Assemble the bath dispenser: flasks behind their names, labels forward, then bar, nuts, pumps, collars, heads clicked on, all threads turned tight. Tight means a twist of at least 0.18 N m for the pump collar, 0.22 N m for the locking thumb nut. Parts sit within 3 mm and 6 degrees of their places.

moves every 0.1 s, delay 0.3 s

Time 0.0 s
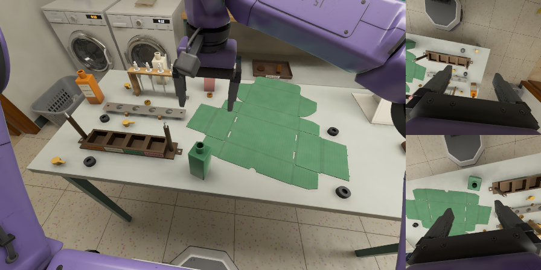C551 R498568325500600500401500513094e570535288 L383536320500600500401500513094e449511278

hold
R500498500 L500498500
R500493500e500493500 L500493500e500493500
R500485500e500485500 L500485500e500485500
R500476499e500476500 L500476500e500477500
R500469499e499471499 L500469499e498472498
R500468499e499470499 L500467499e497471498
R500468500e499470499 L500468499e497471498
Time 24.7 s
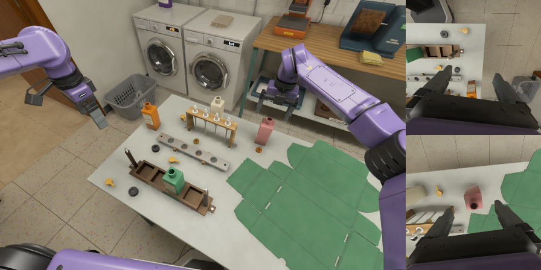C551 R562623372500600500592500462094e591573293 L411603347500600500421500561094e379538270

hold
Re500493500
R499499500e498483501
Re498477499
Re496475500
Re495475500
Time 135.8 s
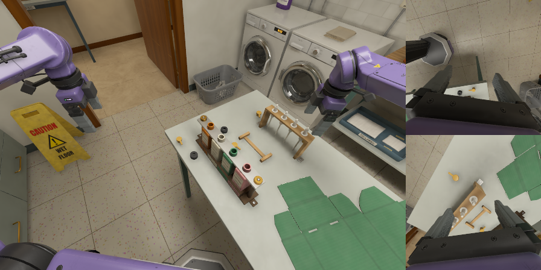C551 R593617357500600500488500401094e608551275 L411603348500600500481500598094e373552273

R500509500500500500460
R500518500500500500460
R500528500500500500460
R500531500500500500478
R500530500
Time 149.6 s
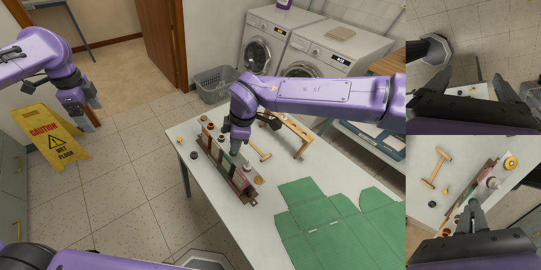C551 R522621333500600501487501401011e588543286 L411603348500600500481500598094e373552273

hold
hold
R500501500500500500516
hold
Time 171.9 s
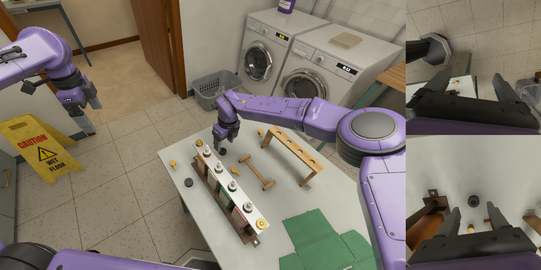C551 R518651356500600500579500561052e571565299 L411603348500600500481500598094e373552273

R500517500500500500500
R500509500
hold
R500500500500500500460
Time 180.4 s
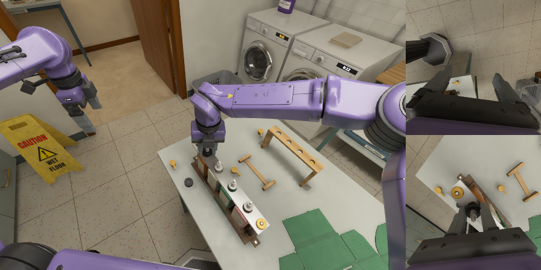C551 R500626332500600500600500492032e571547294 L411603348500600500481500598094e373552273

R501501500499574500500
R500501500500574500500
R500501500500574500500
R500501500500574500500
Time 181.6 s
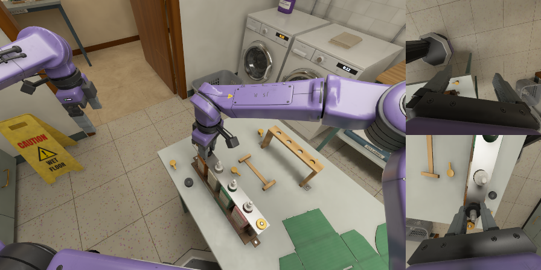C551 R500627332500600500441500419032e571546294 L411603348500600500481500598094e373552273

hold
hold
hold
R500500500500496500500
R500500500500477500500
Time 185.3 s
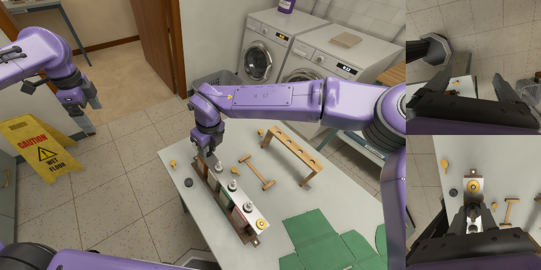C551 R500627332500600500573500568032e571548294 L411603348500600500481500598094e373552273

R501500500500571500500
R501501500500571500500
R501501500500571500500
R501501500500571500500
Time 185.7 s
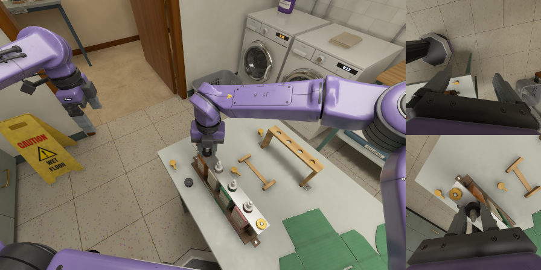C551 R500627332500600500599500485032e571547294 L411603348500600500481500598094e373552273

R500501500500571499500e498497499
R500501500500571499500
R500501500500571499500
R501501500500571499500
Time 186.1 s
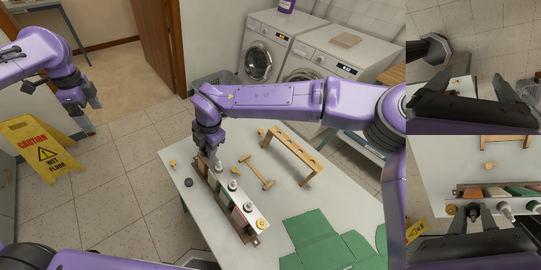C551 R500627332499600500557500418032e571547294 L411603348500600500481500598094e373552273

R501500500500568500500
R501500500500549500500
R501500500500527500500
hold
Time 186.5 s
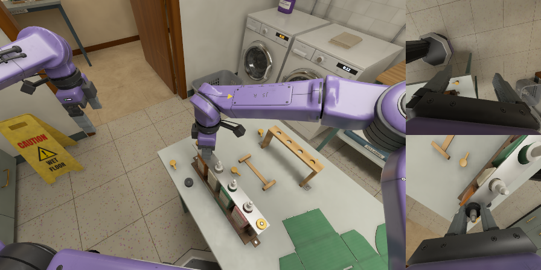C551 R500627332500600500481500402032e571547294 L411603348500600500481500598094e373552273

hold
hold
hold
R501500500500500499510
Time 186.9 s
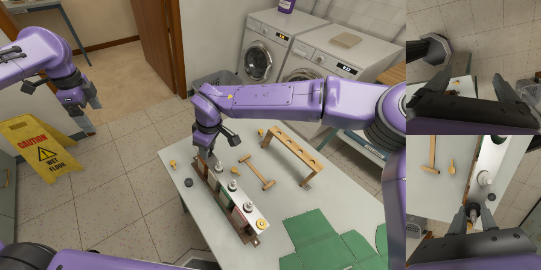C551 R500627332499600500450500414032e571547294 L411603348500600500481500598094e373552273

hold
hold
hold
R500500500500487500500
R500500500500464500500
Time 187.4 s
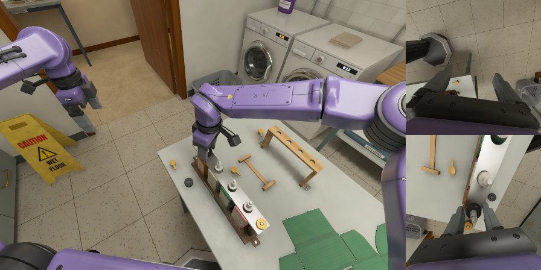C551 R500627332500600500449500414042e570547294 L411603348500600500481500598094e373552273

R500500500500442500500
R500500500500429500500
R500500500500424500500
R500500499500423500500
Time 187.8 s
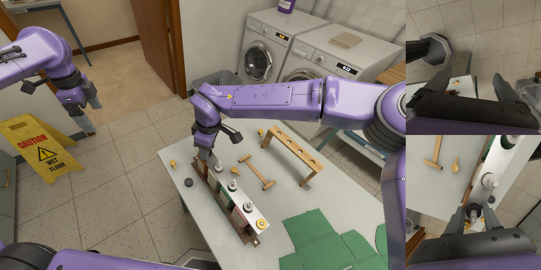C551 R500627332500600500469500405042e570547294 L411603348500600500481500598094e373552273

R500500499500422500500e500498499
R500500500500422500500
R500499500500422500500
R500499500500423500500
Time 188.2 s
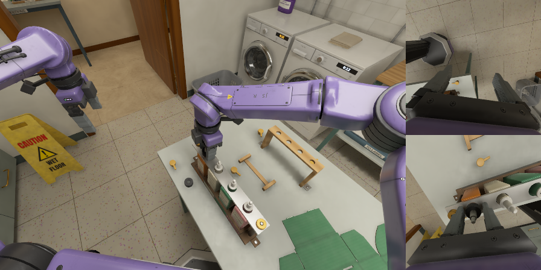C551 R500627332500600500551500414042e571547294 L411603348500600500481500598094e373552273

R500500500500423500500
R501500500500423500500
R501500500500423500500
R501500500500423500500
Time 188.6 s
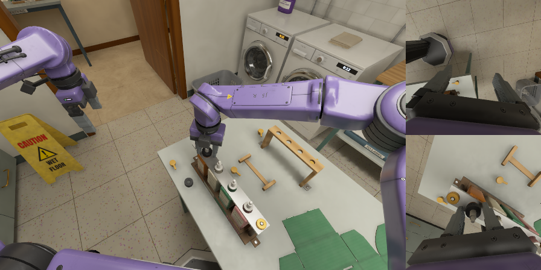C551 R500627332500600500599500485042e571547294 L411603348500600500481500598094e373552273

R500500500500423500500
R500500500500423500500
R500500500500423500500
R500500500500423500500
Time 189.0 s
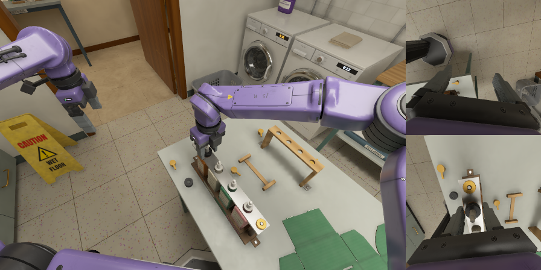C551 R500627332500600500575500566042e571548295 L411603348500600500481500598094e373552273

R500500499500436500500
R500499499500459500500
R500500500499481500460
R500500500499494500460
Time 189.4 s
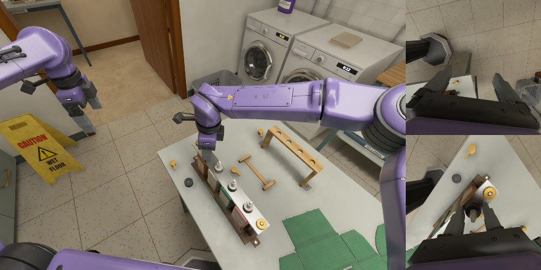C551 R500627332500600500497500600042e571548295 L411603348500600500481500598094e373552273

R500500500500499500468
hold
R500500500500513500500
R500500500500536500500e499497499
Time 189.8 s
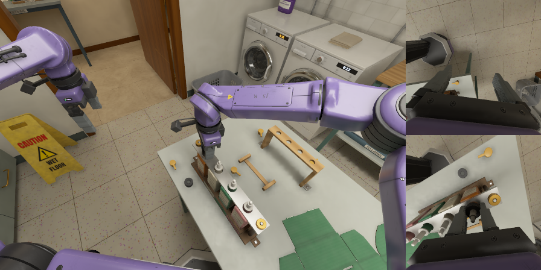C551 R500627332500600500472500596032e571548295 L411603348500600500481500598094e373552273

R500500500500557500500
R500500500500570500500
R500500500500574500500
R501500500500575500500
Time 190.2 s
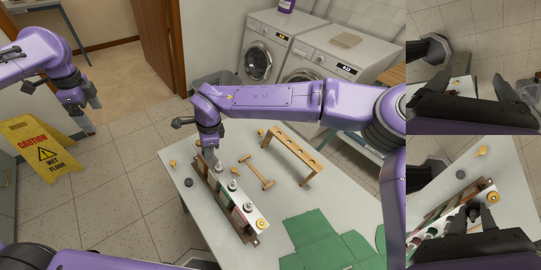C551 R500627332500600500493500600032e571548295 L411603348500600500481500598094e373552273

R501500500501576500500
R501500500501576500500
R500500500500576499500e498497499
R500500500500575499500
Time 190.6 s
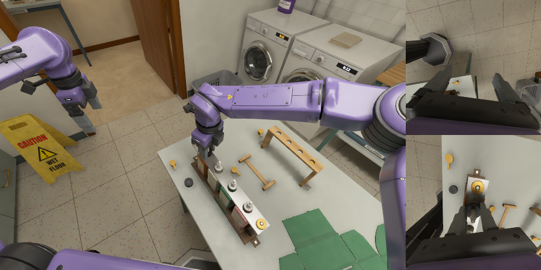C551 R500627332500600499561500579032e571548295 L411603348500600500481500598094e373552273

R500500500500575499500
R501500500500575499500
R501500500500576500500
R501500500500576500500
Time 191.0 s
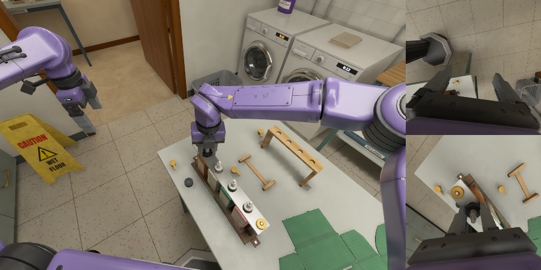C551 R500627332500600500600500495032e571548295 L411603348500600500481500598094e373552273

R501500500500576499500
R501500500500575499500e497497499
R501500500500563499500
R501500500500540500500
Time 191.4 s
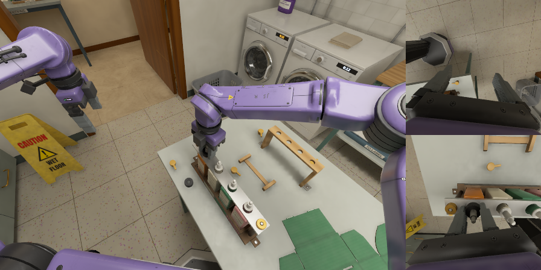C551 R500627332499600500562501421032e571548294 L411603348500600500481500598094e373552273

hold
hold
hold
R500500500
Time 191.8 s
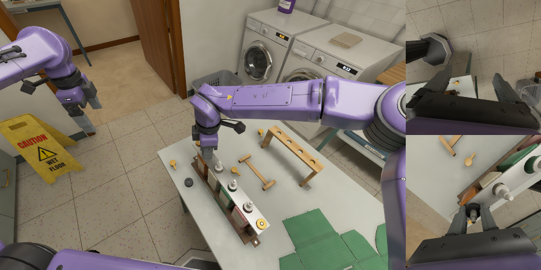C551 R500627332500600500503500400032e571547294 L411603348500600500481500598094e373552273

R500500500499502500512
hold
hold
hold
R500498499
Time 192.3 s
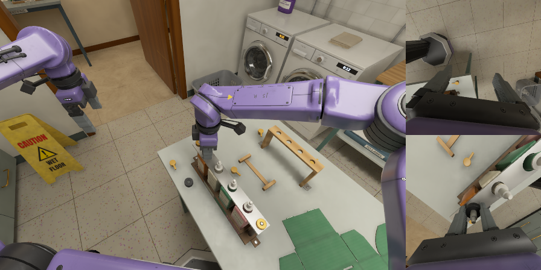C551 R500627332500600500501500400036e571547294 L411603348500600500481500598094e373552273

R500488499
R500475499501500500522
R500460500
R500451500500500500536
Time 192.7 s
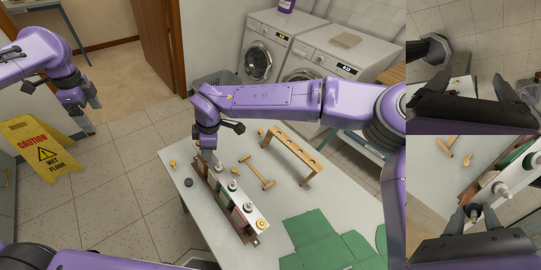C551 R500627332500600499500499400044e570547294 L411603348500600500481500598094e373552273

R500452500
R500460500
R500475500
hold
